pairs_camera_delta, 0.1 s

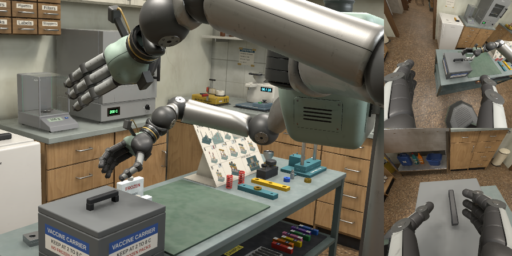R -223 127 1373, -58 67 -46, -75 -22 62, 58, tips 0 -38 145, 23 37 147, 0 38 147, -23 37 147. L -149 -78 886, -47 34 81, 80 -22 56, 126, tips 0 76 145, 23 -74 147, 0 -74 147, -23 -74 147. Base. Camera 678, 5 -98 -20

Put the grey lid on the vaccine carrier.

R: position x=+33 y=-31 z=+6 rotation rx=-0.7 ry=+4.9 rz=+0.9 grip=+1 thumb thumb_x=+0 thumb_y=-1 thumb_z=+0 index index_x=+0 index_y=+0 index_z=+0 middle middle_x=+0 middle_y=+0 middle_z=+0 ring ring_x=+0 ring_y=+0 ring_z=+0 | L: position x=+1 y=+0 z=+1 rotation rx=+0.0 ry=-0.1 rz=+0.1 | base forward=+0 left=+0 turn_left=+0.0
